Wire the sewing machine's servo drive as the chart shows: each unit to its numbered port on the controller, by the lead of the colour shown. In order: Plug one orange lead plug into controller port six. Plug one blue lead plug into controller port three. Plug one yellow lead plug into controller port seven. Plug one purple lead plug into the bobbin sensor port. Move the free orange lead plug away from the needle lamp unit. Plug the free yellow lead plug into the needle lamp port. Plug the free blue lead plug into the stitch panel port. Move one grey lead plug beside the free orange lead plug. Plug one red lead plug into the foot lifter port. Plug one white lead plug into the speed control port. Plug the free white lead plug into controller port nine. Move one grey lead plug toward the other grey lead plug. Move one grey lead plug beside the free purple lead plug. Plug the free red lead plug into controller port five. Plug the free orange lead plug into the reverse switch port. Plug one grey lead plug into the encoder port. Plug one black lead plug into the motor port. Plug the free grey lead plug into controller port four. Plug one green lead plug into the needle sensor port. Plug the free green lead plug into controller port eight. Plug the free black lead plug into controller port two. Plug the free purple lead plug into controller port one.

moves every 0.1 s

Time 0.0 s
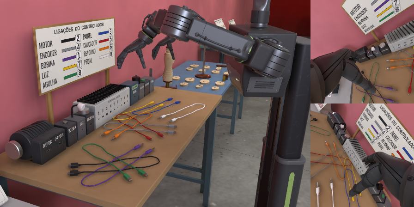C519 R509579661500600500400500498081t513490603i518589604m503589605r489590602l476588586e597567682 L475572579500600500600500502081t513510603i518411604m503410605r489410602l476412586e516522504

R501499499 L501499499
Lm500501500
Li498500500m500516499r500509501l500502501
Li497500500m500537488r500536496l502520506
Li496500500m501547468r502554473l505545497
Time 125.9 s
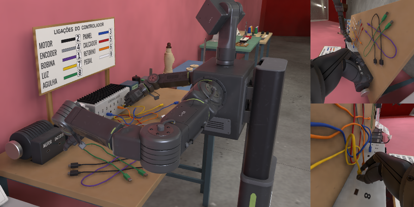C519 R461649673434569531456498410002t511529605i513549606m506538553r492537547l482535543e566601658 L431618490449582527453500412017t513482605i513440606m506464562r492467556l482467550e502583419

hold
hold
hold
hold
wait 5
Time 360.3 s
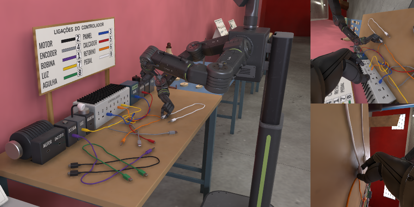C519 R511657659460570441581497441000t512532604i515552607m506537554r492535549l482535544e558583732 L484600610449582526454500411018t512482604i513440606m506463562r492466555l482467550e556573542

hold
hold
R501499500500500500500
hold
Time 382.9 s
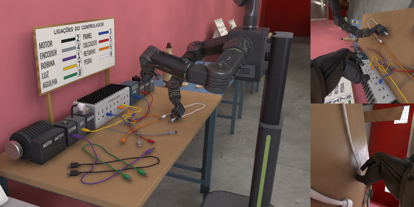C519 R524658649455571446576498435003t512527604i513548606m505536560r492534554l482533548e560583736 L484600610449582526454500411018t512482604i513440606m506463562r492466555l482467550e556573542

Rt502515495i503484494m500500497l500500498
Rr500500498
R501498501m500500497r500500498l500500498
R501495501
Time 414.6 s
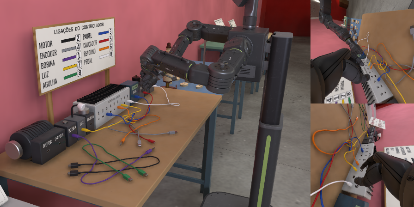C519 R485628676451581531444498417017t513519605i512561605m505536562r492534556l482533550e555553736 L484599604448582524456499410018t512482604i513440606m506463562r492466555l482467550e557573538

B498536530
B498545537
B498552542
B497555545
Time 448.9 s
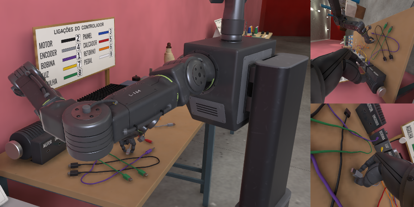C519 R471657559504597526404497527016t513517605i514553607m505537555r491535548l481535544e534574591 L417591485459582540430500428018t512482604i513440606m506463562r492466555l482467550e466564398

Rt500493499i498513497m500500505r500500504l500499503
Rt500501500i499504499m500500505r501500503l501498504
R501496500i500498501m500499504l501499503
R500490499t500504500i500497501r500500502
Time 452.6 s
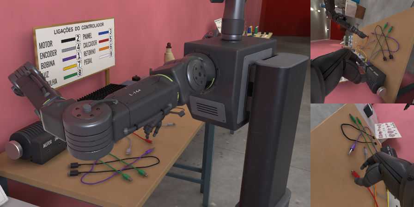C519 R495653583480597516432498427017t513519604i512560605m505536562r492533556l482533550e563552611 L417591485459582540430500428018t512482604i513440606m506463562r492466555l482467550e466564398

R496520504500495501500
R498514503
R499508501
hold
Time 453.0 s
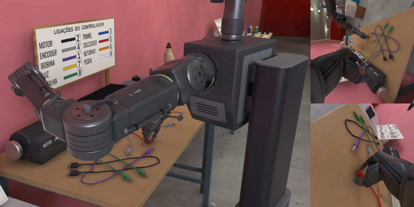C519 R494657584479597515435498424017t513519604i512560605m505536562r492533556l482533550e560557610 L417591485459582540430500428018t512482604i513440606m506463562r492466555l482467550e466564398

hold
hold
hold
Rt500504500i500495500
hold
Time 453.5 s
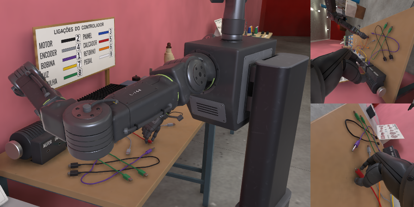C519 R494657584479597516435498424017t513518604i512559605m505536562r492533556l482533550e560557610 L418591485459582540430500428018t512482604i513440606m506463562r492466555l482467550e466563398

R501500501i500495500
Rt500505500i500495500
Ri500495500
Rt501505500i501495500
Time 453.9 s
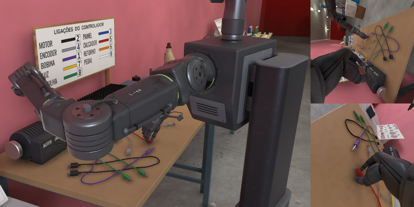C519 R494657584479597516435498424010t512522605i513552605m505537562r492533556l482533550e560557610 L417591485459582540430500428018t512482604i513440606m506463562r492466555l482467550e466564398

Rt501505500i501495500
Rt501505500i501495500
Rt501506500i501495500
Rt501506500i501494500
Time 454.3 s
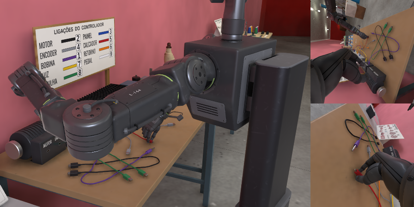C519 R494657584479597516435498424005t512525605i514548606m505537562r492533556l482533550e560557610 L418591485459582540430500428018t512482604i513440606m506463562r492466555l482467550e466564398

Rt501505498i500495498
Rt501511496i501490495m500500498r500500498l500500498
R501501500t502516494i502485493m500500497l501500498
Rr500500497
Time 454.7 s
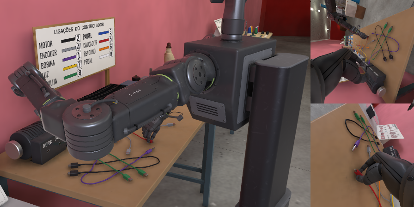C519 R494657584479597516435498424003t512526604i513546605m505537560r492533554l483533548e560557610 L417591485459582540430500428018t512482604i513440606m506463562r492466555l482467550e466564398

Rt502514496i502488495m500500497l501500498
Rt503515495i503486494m500500497r500500498
Rr500500498l500500498
Rm500500497r500500498l500500498
Rr500500498
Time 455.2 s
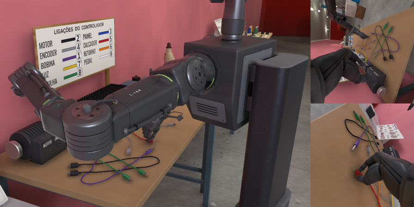C519 R494657584479597516435498424002t512527604i516546605m505537557r492533551l483533546e560557610 L417591485459582540430500428018t512482604i513440606m506463562r492466555l482467550e466564398

hold
Rm500500498r500500498l500501498
hold
hold
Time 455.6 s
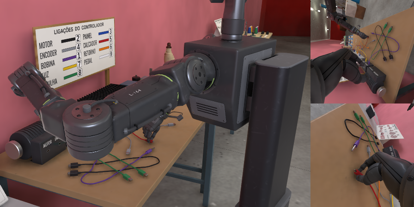C519 R494657584479596516435498424002t512527604i516546605m506537554r492533549l482534544e560557610 L417591485459582540430500428018t512482604i513440606m506463562r492466555l482467550e466564398

Rt504515495m500501499r500501499l500501499
hold
hold
hold
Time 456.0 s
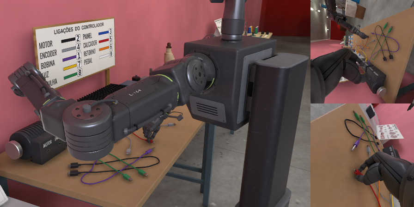C519 R494657584479597516435498424003t512527604i516546605m506538553r492534548l482535543e560557610 L417591485459582540430500428018t512482604i513440606m506463562r492466555l482467550e466564398

R500495499500502500500m500500499r499501499
R498488498500504500500
R494482497500508500500t503513496i499488495
R490480496500511500500t503508498i498493497r500501499
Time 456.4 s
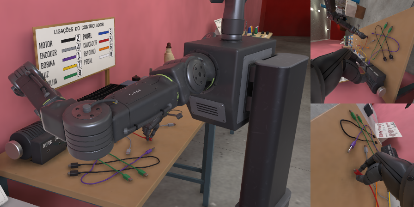C519 R492654583480597517430498428003t513526604i514547605m506538552r491535547l482535543e561555610 L417591485459582540430500428018t512482604i513440606m506463562r492466555l482467550e466564398

R486484494500516500500t504507498i499494498m500500501r500501500
R483489493500519500500t503507498i501494498r500501501
R481494492500522500500t501507498m500500502l500500501
R480495492500523500500t499507498r500500501
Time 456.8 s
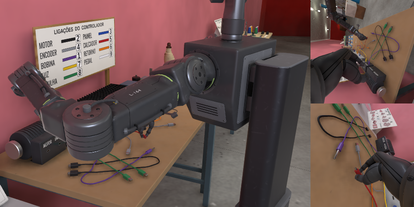C519 R486650581485597521417499445004t515526604i513547605m506538554r491536548l482535544e561557610 L417591485459582540430500428018t512482604i513440606m506463562r492466555l482467550e466564398

R479496492500524500500t499508498i501492497
R479495492500524501500t500510497i502490496r500500499
R479496492500524501500t500511497i502489496m500500499l500500499
R479496492500524501500t500513496i502488495
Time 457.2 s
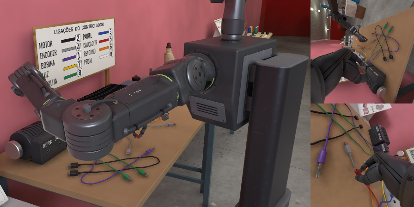C519 R480649579490597523406499466003t514526604i514547605m506538554r491536548l482535544e560564609 L417591485459582540430500428018t512482604i513440606m506463562r492466555l482467550e466564398

R479496492501524501500t500515496i502487495
R479497493501524500500t501515495i503486494m500500499
R479498495500523500500e475513486
R479499497500523501500e473510485
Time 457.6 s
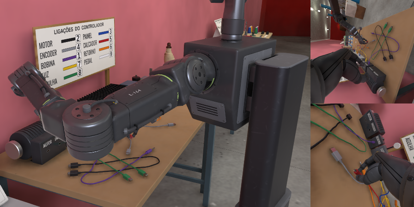C519 R472648577498597526400499496002t512527604i517547605m506538553r492536547l481535543e553570605 L417591485459582540430500428018t512482604i513440606m506463562r492466555l482467550e466564398

R478499499500523501500i499485494e473509484
R478499499501524501500
R478499500501524500500
R478499500501524500500
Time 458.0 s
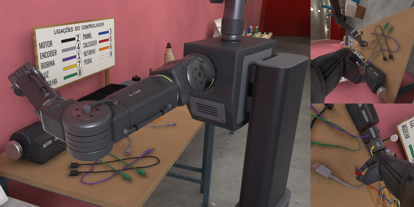C519 R465648577505597525403499523003t512527604i513546605m506538553r492536547l481535543e544573599 L417591485459582540430500428018t512482604i513440606m506463562r492466555l482467550e466564398

R478500500500523500500
R478500501500523500500
R478501503500523501500
R479503505501523500500
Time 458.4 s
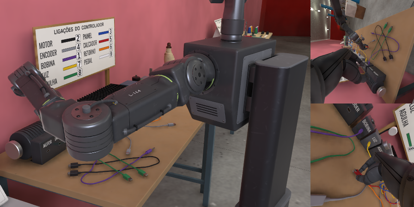C519 R457649577512597523412499548003t512527604i513546605m506538553r492536547l481535543e536577591 L417591485459582540430500428018t512482604i513440606m506463562r492466555l482467550e466564398

R480504507501524501500
R480505508501523500500
R480506508501523501500
R480508509501522501500
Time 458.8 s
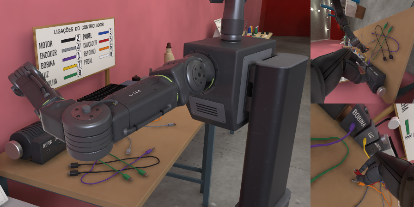C519 R450651580517597519428499570003t512527604i514546605m506538553r492536547l481535543e528580581 L417591485459582540430500428018t512482604i513440606m506463562r492466555l482467550e466564398

R483514508500520501500
R486518507500517500500
R492518504501512500500
R497513502501507501500
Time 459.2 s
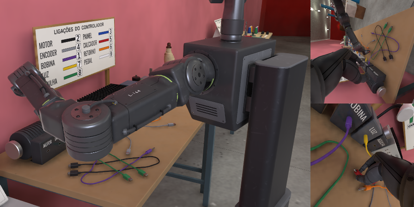C519 R445656581521596516443499582003t512527604i514546605m506538553r492536547l481535543e520584566 L417591485459582540430500428018t512482604i513440606m506463562r492466555l482467550e466564398

R500507501
Rt503512496i502488495
Rt503514496i502487495
Rt503515495i502486494
hold
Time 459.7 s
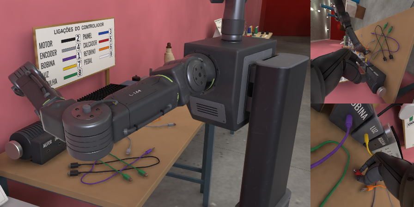C519 R445657581520597516444498583003t512526604i513546605m506538553r492536547l481535543e519585563 L418591485459582540430500428018t512482604i513440606m506463562r492466555l482467550e466564398

hold
R501499500500500500500
hold
hold
hold
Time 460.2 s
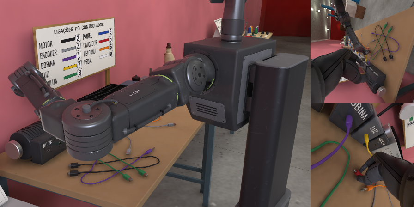C519 R445657581521597516445499583003t512526604i513546605m506538553r492536547l481535543e519585563 L417591485459582540430500428018t512482604i513440606m506463562r492466555l482467550e466564398

R502499500
hold
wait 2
Rt503511497i502491496
Rt501503499i501497499
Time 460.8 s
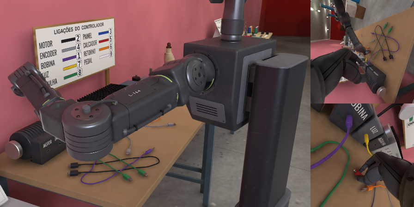C519 R445657581521597516444498583003t512526604i514546605m506538553r492536547l481535543e519585563 L417591485459582540430500428018t512482604i513440606m506463562r492466555l482467550e466564398

Rt500499500i500501500
Rt500498500
Rt500498500i499502500
Rt500498500i499502500
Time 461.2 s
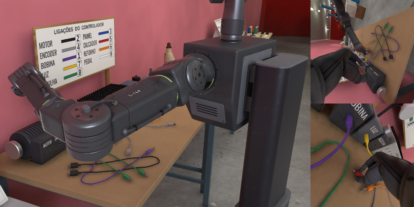C519 R445657581521597516444498583007t511524604i513548605m506538553r492536547l481535543e519585563 L417591485459582540430500428018t512482604i513440606m506463562r492466555l482467550e466564398

Rt500494500i499509500m500500502r500500501l500500501
Rt501495500i499509500m500499504
Rt501497500m500498505r500499505l501498504
Rt501501500i500503500m500499505r500499503l501499503
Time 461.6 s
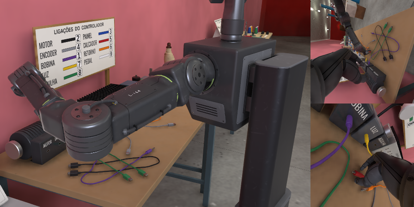C519 R445657581521597516444498583015t512519604i512557605m506536557r492535550l482534545e519585563 L417591485459582540430500428018t512482604i513440606m506463562r492466555l482467550e466564398

Rm500500504l501499505
R501496501m500501503r500500502
R500492501m500500502l500499502
R497484500m500500502l500500501
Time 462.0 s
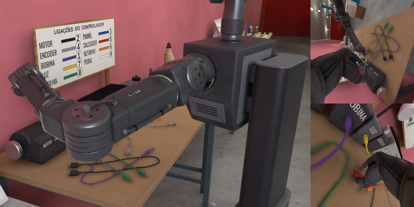C519 R445656581521597516444498583014t512521604i513558605m506537560r492535553l482533549e519584564 L417591485459582540430500428018t512482604i513440606m506463562r492466555l482467550e466564398

R495475497500499500500r500500502l500500501
R491467493
R488464491
R488467491r500500501
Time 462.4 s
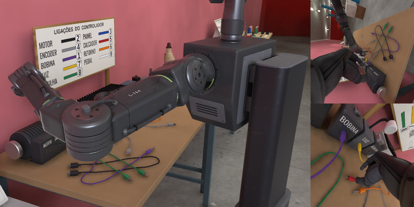C519 R441646579521597516444498583014t512521604i513558605m506536562r492535554l482533550e518580565 L417591485459582540430500428018t512482604i513440606m506463562r492466555l482467550e466564398

R490475492
R495484495r500499501
R498491498
hold
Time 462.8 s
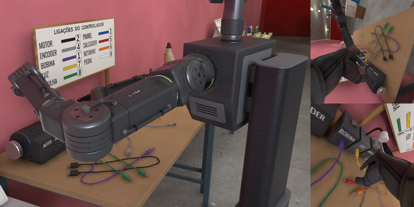C519 R439641578521597516444499583014t512521604i513558605m506536562r492534555l482533550e516577564 L417591485459582540430500428018t512482604i513440606m506463562r492466555l482467550e466564398

hold
hold
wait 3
R503499500
hold
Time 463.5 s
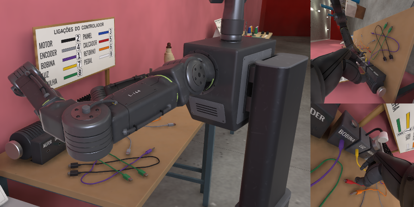C519 R439641578521597516444498583014t512521604i513558605m506536562r492534555l482533550e516577563 L417591485459582540430500428018t512482604i513440606m506463562r492466555l482467550e466564398

hold
hold
R508496503501497499500
R515492507501493499500
R525487512502487498500e522490548
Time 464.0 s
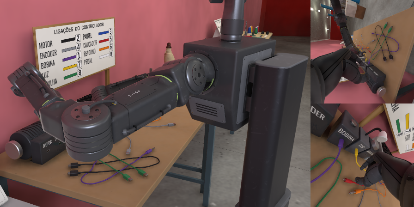C519 R440640578521596517441498581014t512521604i513558605m506536562r492534555l482533550e518577568 L417591485459582540430500428018t512482604i513440606m506463562r492466555l482467550e466564398

R533483516502482498500e528479558
R539481518502479497500e531468559
R542480519502478496500e533462554
R543480519502478496500e535462548
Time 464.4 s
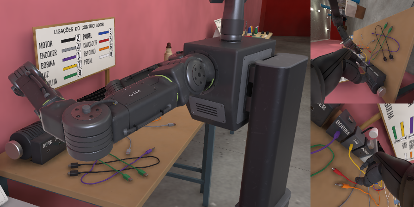C519 R451634584518595525425497566014t512521604i513558605m506536562r492534555l482533550e528568587 L417591485459582540430500428018t512482604i513440606m506463562r492466555l482467550e466564398

R543480518502478496500
R543480518502478496500
R543479519503478497500
R542479519503478497500
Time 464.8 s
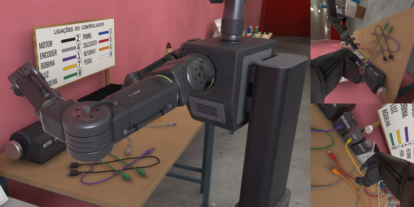C519 R464627591514594532411498545014t512521604i513558605m506536562r492534555l482533550e541559601 L417591485459582540430500428018t512482604i513440606m506463562r492466555l482467550e466564398

R542479519503477497500
R542479519503477497500e554477525
R542479519503477498500e556478521 Le499496500
R542479520504477499500e559480517
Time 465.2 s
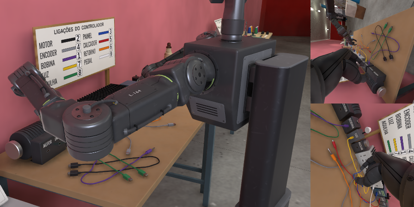C519 R477621597507592539402499520014t512521604i513558605m506536562r492534555l482533550e559552610 L417591485459582540430500428018t512482604i513440606m506463562r492466555l482467550e467564398

R542479520504477499500e561481513
R542479520504477499500
R542479520504478499500
R542479520503478500500
